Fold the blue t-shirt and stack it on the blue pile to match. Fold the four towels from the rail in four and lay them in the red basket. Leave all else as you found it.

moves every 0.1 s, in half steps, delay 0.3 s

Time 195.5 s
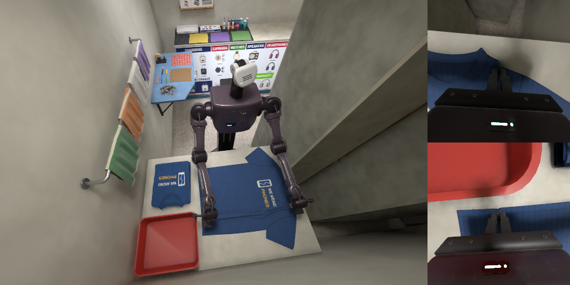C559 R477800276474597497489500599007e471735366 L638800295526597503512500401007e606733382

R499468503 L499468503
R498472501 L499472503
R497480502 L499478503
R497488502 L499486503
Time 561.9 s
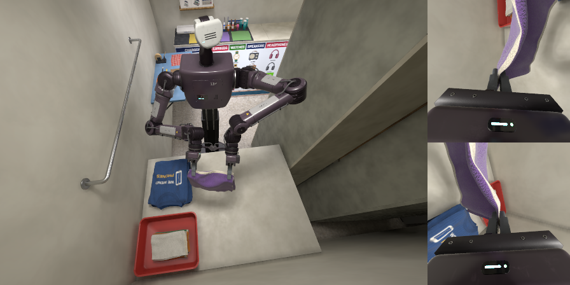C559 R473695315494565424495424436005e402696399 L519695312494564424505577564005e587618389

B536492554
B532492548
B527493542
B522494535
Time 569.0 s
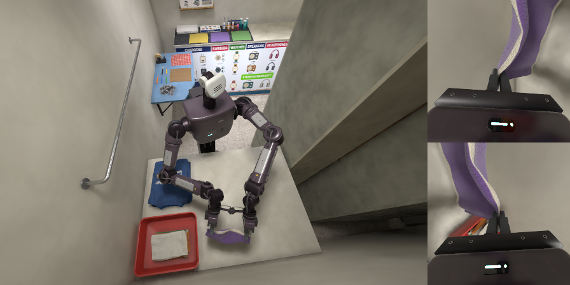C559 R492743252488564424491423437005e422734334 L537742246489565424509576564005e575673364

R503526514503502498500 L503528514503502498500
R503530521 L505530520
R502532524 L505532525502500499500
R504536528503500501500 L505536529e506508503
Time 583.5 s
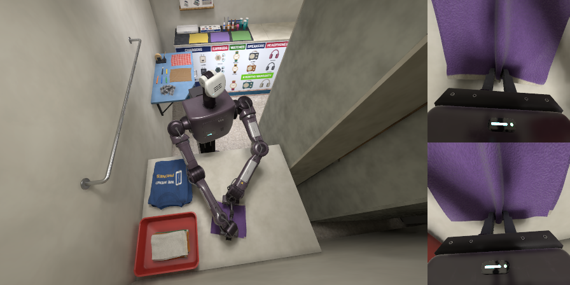C559 R517801253499599488599500487020e468728332 L523800298499599487401500512018e565708364

hold
hold
hold
R498508504500500500493 L502508503502500499492
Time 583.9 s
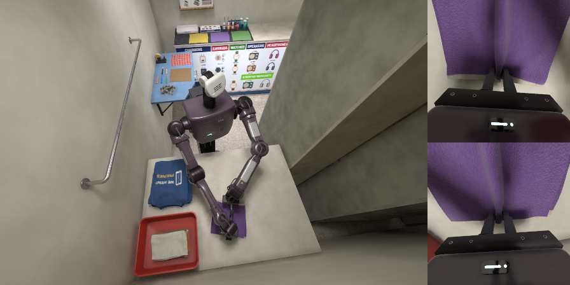C559 R517801253499599488599500487020e468727332 L523800298499599487401500512018e565708364

R498508504500500500493 L500508504502500499492
R498508504500500500495 L500510504503500501495
R498508504500500500495 L501510506501500502495
R498508504500500500495
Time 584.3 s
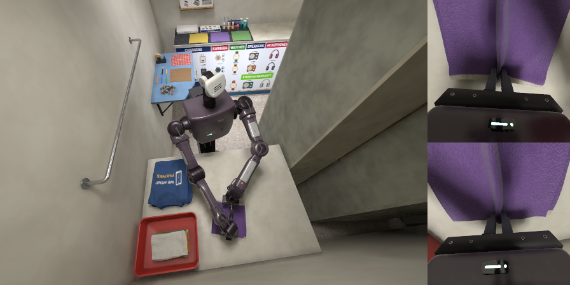C559 R517801253499599488599500487010e468727332 L523800298499599487401501512009e565708364

hold
hold
hold
hold
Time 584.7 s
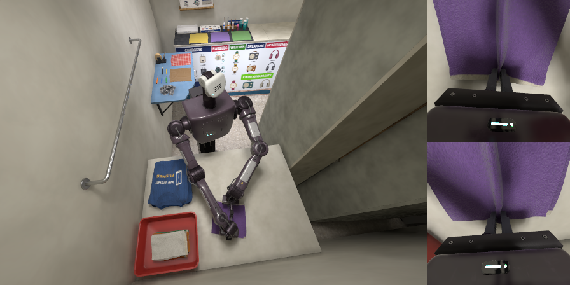C559 R518801253499599488599500488010e469727332 L523800298499599487401500512008e565708364

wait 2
R496494505 L501494506
R495478503 L501480506
R495466503 L500466504
R496454505497502499500 L501456506502502499500
R498446505 L503450505
R498444504500502496500 L505446504501502497500
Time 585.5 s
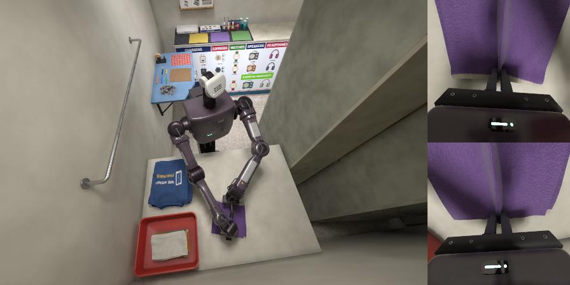C559 R517799253499599489599500488009e468729333 L523799298498599487401500512008e566707364

R498440501500504491500 L506442503501504493500e495452487
R499436503499506489500 L508440502500506488500e487432482
R501432502500506488500 L509436500499506487500e484428484
R500434500500506488500 L512436500502506487500e480434488
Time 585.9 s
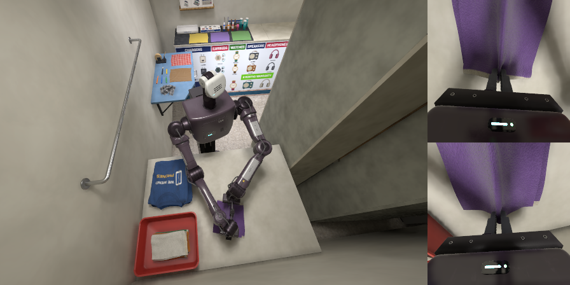C559 R517788253500599488599498486009e466732335 L523788298499599488401501514008e568702363

R502440499499508487500 L515440498501508486500e479438491
R504448500497512486500 L519450496498512485500e478444494
R503452498497516486500 L520456495497516486500e486448499
R502454496495520487500 L523454492495518487500
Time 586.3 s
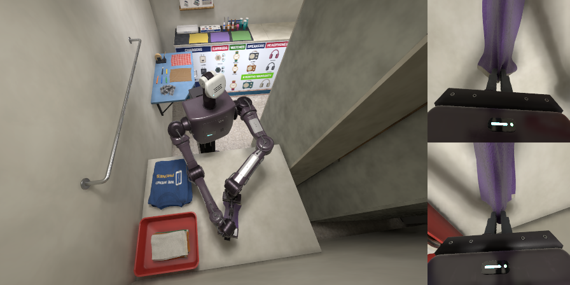C559 R517775253508599487598490482009e468733337 L525774298508599488402510518008e566687360

R507458496495520487500 L526456490495520487500
R509456495494520485500 L531458485496520484500
R510458494494520485500 L533460481496520484500
R510462494494522485500 L535460480494522485500
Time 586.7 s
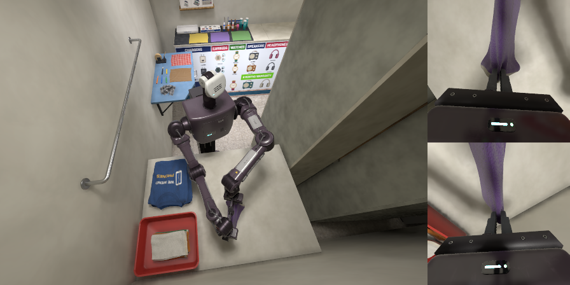C559 R518764252517597483593479471009e469734339 L529764296517597484406521529007e564675360

R509462492495520487500 L538464478494522485500
R512466493495520487500 L541466475495520487500
R512468493494520485500 L544468473495518487500
R511472491495518487500 L543472474495518487500
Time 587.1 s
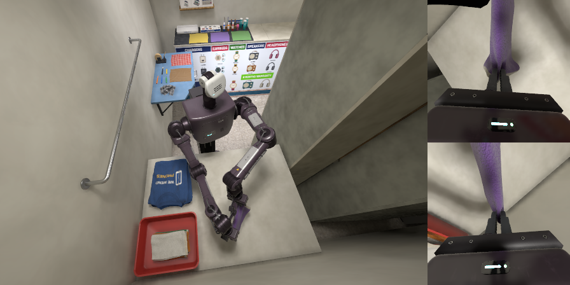C559 R520755250525594476584467458008e471734340 L537755291524594477415532542006e565669362

R511476491495518487500 L542476472495518487500
R513480490495518487500 L543480471495518487500e500488504
R514484492496516489500 L543484474495516487500
R512484493496516489500 L541486475496516489500
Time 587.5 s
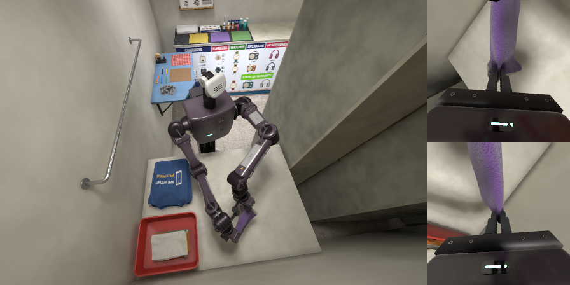C559 R522748247530590469574457447008e472734341 L546748285530590469426542553006e567665363

R509488492497514490500 L540488473497514490500
R509492492495512491500 L536490475497514490500
R510494494495512491500 L534494479495512491500
R507496496498510492500 L530496483496510493500
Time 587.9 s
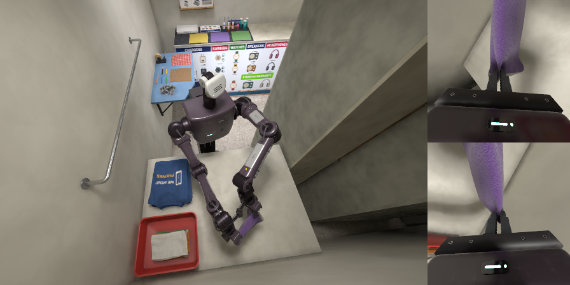C559 R525745245534586462562449440007e472735341 L555745278533586462438550560006e568662365

R502498499498506497500 L518498492
R500498500
hold
hold
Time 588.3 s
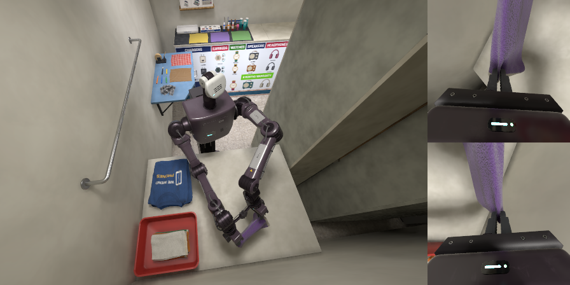C559 R527744243535583457554445437007e472735341 L562744273535584458446555564006e570662365

hold
hold
B501499496
B503497486
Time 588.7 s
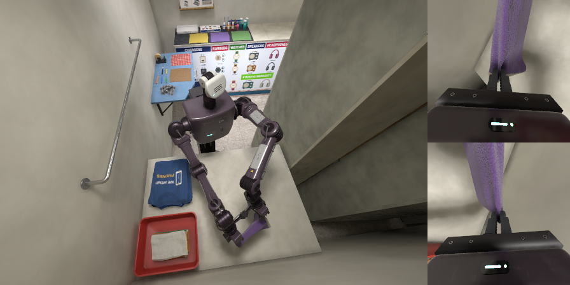C559 R528744243535583456553444436007e471735341 L563744272535583457447556564006e570663365

B505494472
B507490459
B509487448
B511485439
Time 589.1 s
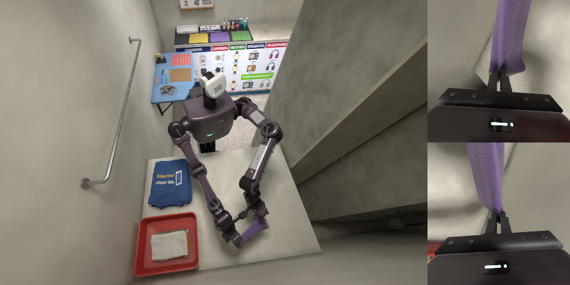C559 R525743242534583455552444435007e470735341 L561744270534583456448556565006e569663363

B512484433
B512483429
L501496506499500498500 B512483428
B512483429
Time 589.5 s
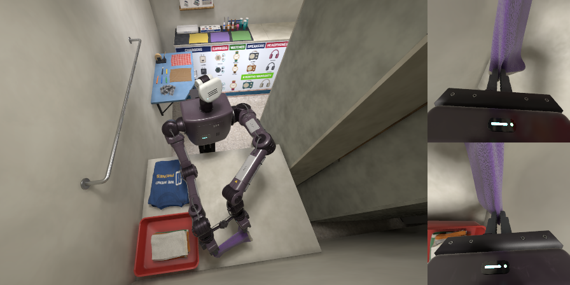C559 R492744232527583451541444428007e453735339 L532744254527583451459555572006e555663345

B511485435
B509486443
B508488452
B507492463
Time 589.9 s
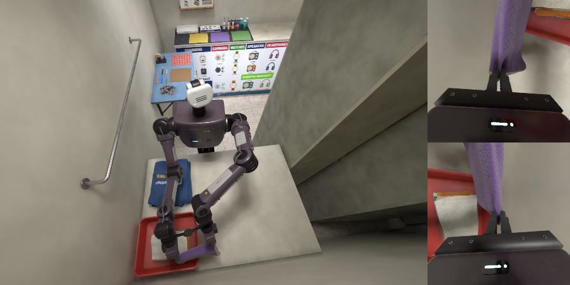C559 R444744227516583446524444421007e430736340 L488744240516583446476556579006e530662324

R505496504500502500500 B504495476
B502498490
hold
hold
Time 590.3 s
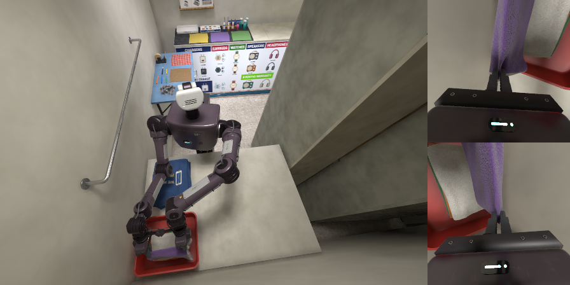C559 R410744231508583444512444418007e414736344 L455744237508583444489556582006e511662313

hold
hold
hold
hold
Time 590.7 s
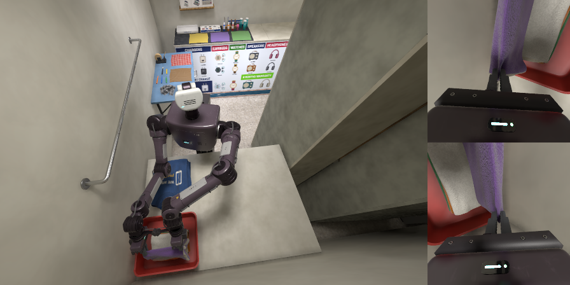C559 R408744232506583444510444418007e413736345 L453744237506583444490556582006e509662312

R499498503
hold
hold
R502498503 L502498503
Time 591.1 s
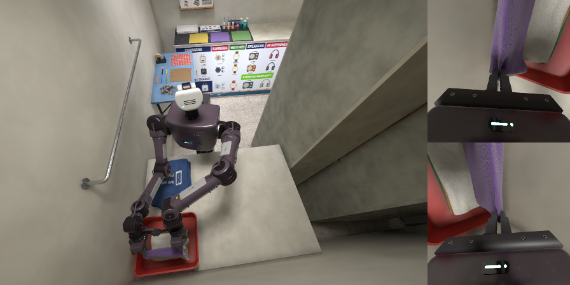C559 R407744231507583444510444418007e413736345 L452744237507583444490556582006e509662312

hold
R499498503
hold
hold
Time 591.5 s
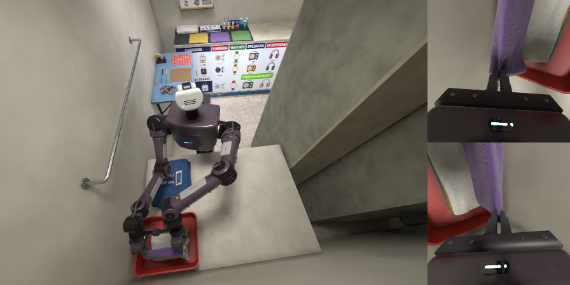C559 R407744231506583444510444418007e413736345 L453744237507583444490556582006e509663312

hold
hold
hold
hold
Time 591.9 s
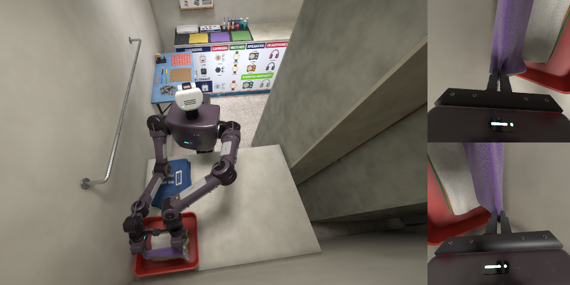C559 R407744231506583444510444418007e412736345 L452744237507583444490556582006e508663312

R495502496497502499500 L498500492497502499500
R491506489497504499500 L495504482497504499500
R490508483497506499500 L493508476497506499500
R491510480496508500500 L493512472497506499500
R491512480496508500500 L494514469496508500500
R491512480496508500500 L497514470495508498500
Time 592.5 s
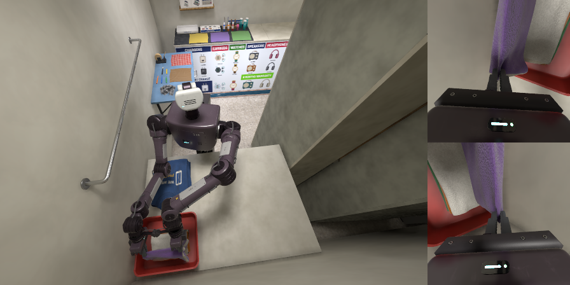C559 R406745230506582443509443418007e412735345 L452744235506582443491557582006e507664312

R495514480496508500500 L501514469495508498500
R499518482496508500500 L501516469495508498500e494536497
R502518483496506500500 L505520472496506500500
R503516485495504498500 L507520475496504500500
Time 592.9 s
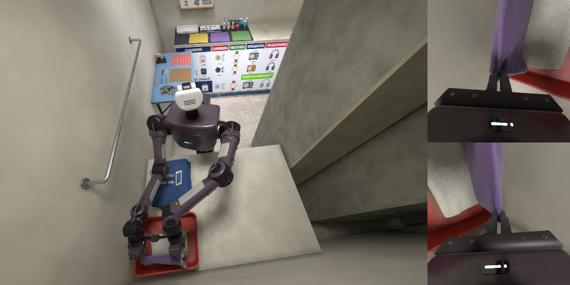C559 R404748225503580441504441420007e410734343 L450747228503581441495559581006e505668311

R502514487496504500500 L505516481495504498500
R502512492496504500500 L507516487495504498500
R503514501 L504518495
R502520508497502499500 L504522507497500499500
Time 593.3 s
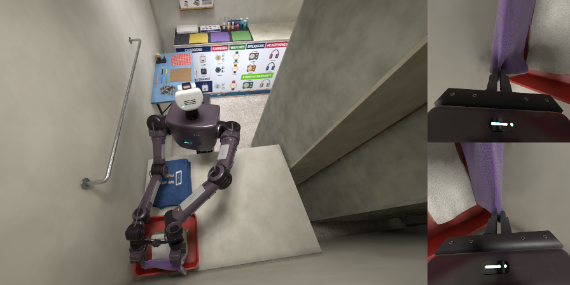C559 R404752220501579438501438421007e409733342 L450752221500579439499561579006e504673311

R501518513496500500500 L502520515e506526499
R498514517 L502514520497498499500
R498510524498496501500 L502510529497496499500
R496508530500494500500 L499506535498496501500
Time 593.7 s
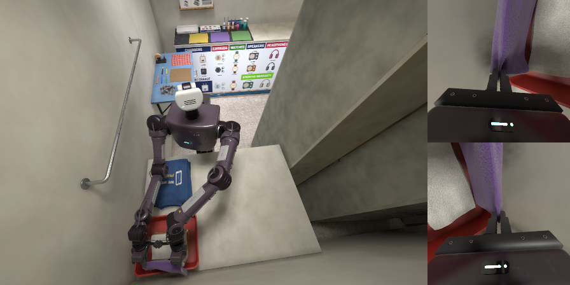C559 R405755219500577437500437423007e409734343 L450756219500578437501563578006e504676310

R495508532500496500500 L498504538500494500500
R496508534500496500500 L499506539
R496510534500496500500 L499510539502496499500
R495512532502496499500 L498512538502494499500
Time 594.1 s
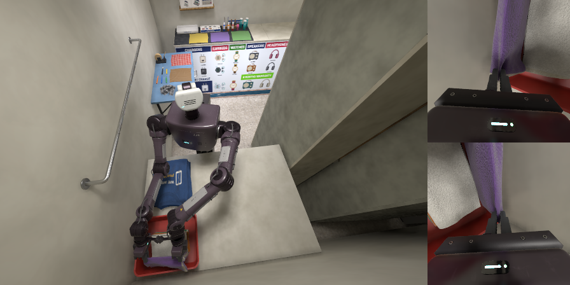C559 R404759224501577436502436423007e409738348 L450759224501576436499564576006e507678309

R497516531503496501500 L500514537
R497518531503496501500 L500516537500496500500
R497518531502496499500 L499516535500494500500
R496518530500496500500 L499518535502496499500
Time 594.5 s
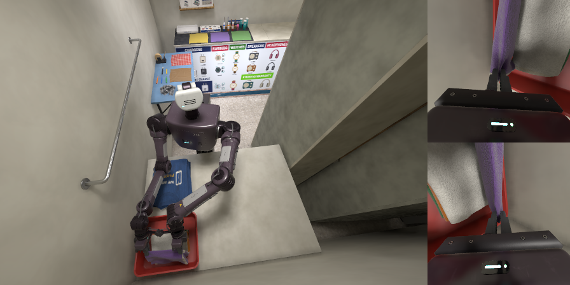C559 R403762231504577436504436423007e410743353 L449761232503577436496564577006e507678309

R498520529501496502500 L499520535502496499500e490510503
R497522527 L500522532503496501500e489510501
R498522524503498501500 L499522531
R499522523 L500524528502498499500
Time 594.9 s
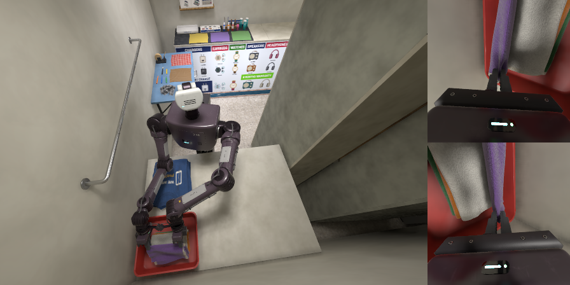C559 R402765236506578437506437423007e412747358 L448765239505577437494563577006e507679309

R499522523503498501500e509504511 L501524527502498499500
R498522522 L500524525503498501500
R497520520503498501500 L500524525504498500500
R497520520 L499524523504498500500
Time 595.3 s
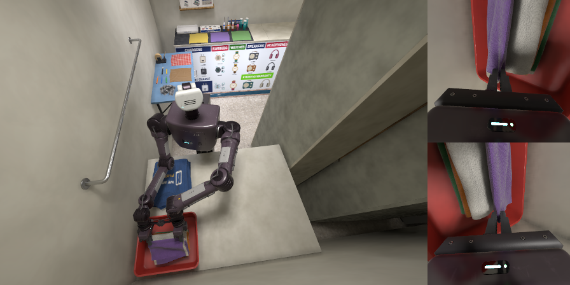C559 R402771242506579439508438422007e412750363 L447771246506578438492562578006e506681309

R498520517503500501500 L499522519
R499518514503500501500 L502520515503500501500
R500510509503500501500 L503510510
hold
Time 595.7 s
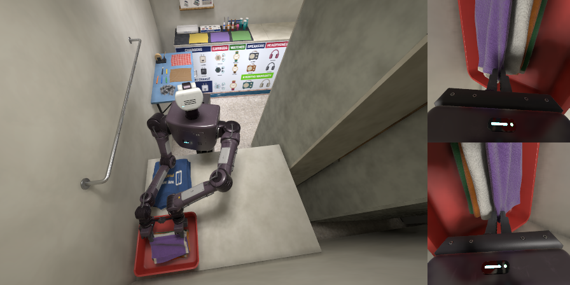C559 R401776246507580440509440421007e414752366 L447776251507580440491560580006e505684309

hold
hold
R498498505498500501500 L501498506
R499498510496500500500 L500498509497498499500
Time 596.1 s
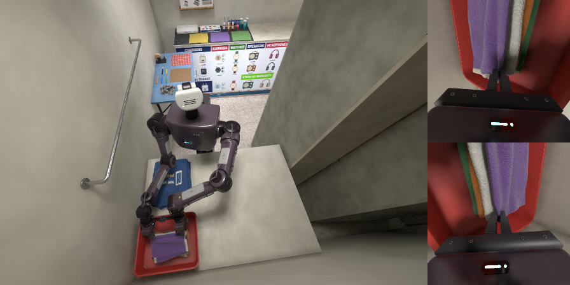C559 R401779248507581441509441420007e414752368 L447779253506581441491559580006e505686309

R500498512 L501498511495498498500
R500498512497500499510 L502500512496500500511
R499498507 L502498508
R502494503498500501523 L504494502500500500525
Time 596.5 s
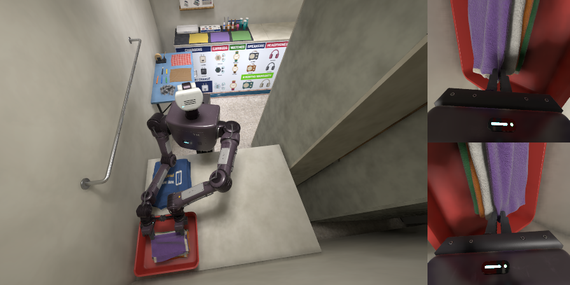C559 R401779249507579440509439421007e414753369 L446779254507580440491560579006e505686309

R501492502501500502500 L504494502502500499500
R502494503505500502500 L500494504504500500500
R501494506507500501500 L498494505505500502500
R500496509507500501500 L499494507508500502500
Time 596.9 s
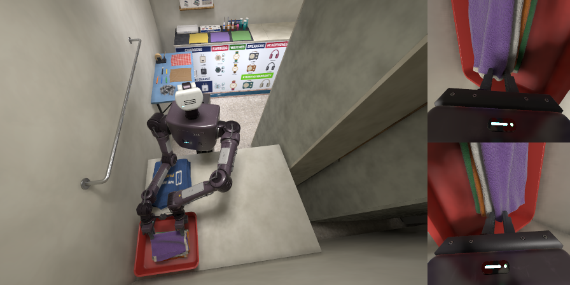C559 R401779250507579439509438422024e415754371 L447779255507579439491561578031e505686309

R501496513510500501500 L501496513510500501500
R501496518513500502500 L499496519513500502500
R498496522518500504500 L499496523517500502500
R498494524521500504500 L499494523522500502500
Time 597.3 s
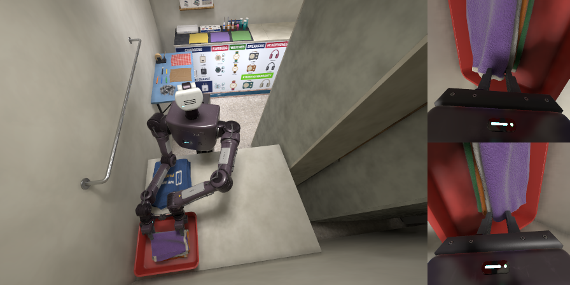C559 R401778251507582443509443418030e414753369 L446778256506582444491557582031e506685309

R498488522520500503500 L498488522520500503500
R500482521517500502540 L500482521517500502540
R503470517510500501540 L503470517510500501540e502482499
R505460513503500501540 L505460513503498501540e503472501
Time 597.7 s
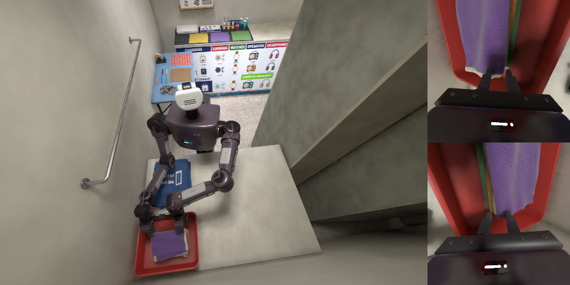C559 R400777255505589455510455411030e412752367 L446777261505589455490545589031e507685309

R509454511499500498540 L508454514498500501540e511476499
R510452510497500499540 L511452512497500499540e512474500
R513456511497500499540 L515454510497500499540e513466502
R517458513497502499540 L516458512497502499540e516458505
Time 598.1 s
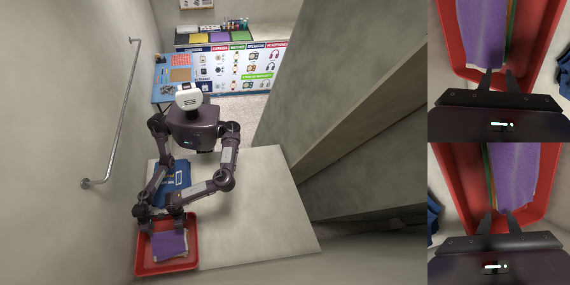C559 R400770258504592460510460409041e413751364 L446770264504592460489540591037e509680309

R521458516496504500540 L521458513496504500539e523464503
R524458518496504500500 L527458515495506498500e531472503
R529458518496506500500 L533458514495506498500e537468504
R534458520494506501500 L537458513494506501500e538454511
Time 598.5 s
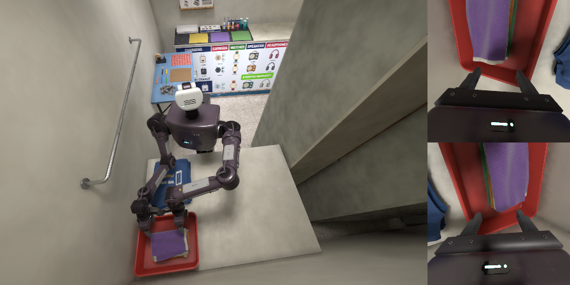C559 R403761261504591458509458410086e415750364 L449760266504591458491542590088e513672309

R538460522493506499500 L543460515494506501500e544458512
R543460524495506498500 L548460516495506498500e553470512
R548462524496506500500 L554462513495506498500e558478513
R552468523496506500500 L558466513496504500500e562482516
